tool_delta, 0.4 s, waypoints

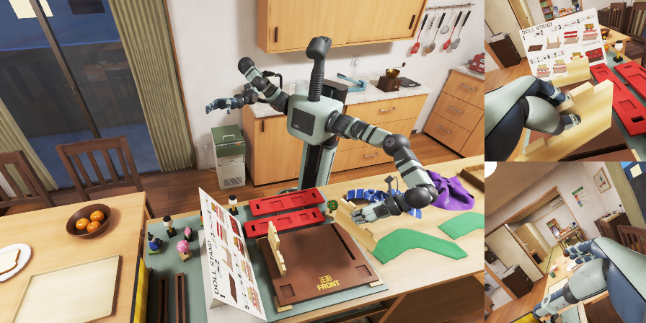R -122 483 981, -31 8 -95, -95 -8 31, 81, tips 13 -10 103, 18 89 104, 3 90 105, -11 90 102. L 390 722 589, -31 82 48, 88 6 47, 7, tips 12 -29 105, 17 -49 105, 3 -48 105, -10 -47 102. Base. Camera 942, -2 62 79, 100 3 0

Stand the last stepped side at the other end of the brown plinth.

R500500500500500500500 L489517554483502528493t500487496i499509497m500504498r500502499 B500500500
